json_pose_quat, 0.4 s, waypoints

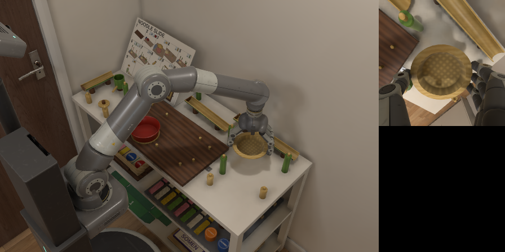R 670 -236 133, 2 -2 -100, 61 -79 3, 139, tips 0 -82 176, 30 75 179, 0 80 177, -30 74 178. Base. Camera -287 -853 1371, 49 50 -71, 71 -70 0
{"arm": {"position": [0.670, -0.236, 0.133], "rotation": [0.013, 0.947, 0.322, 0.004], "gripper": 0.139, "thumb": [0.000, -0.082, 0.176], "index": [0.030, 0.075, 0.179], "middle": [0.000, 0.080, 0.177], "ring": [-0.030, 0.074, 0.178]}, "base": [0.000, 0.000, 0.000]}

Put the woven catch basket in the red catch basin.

{"arm": {"position": [0.632, -0.156, 0.150], "gripper": 0.124, "thumb": [0.000, -0.075, 0.178], "index": [0.030, 0.073, 0.180], "middle": [0.000, 0.070, 0.179], "ring": [-0.030, 0.072, 0.179]}}
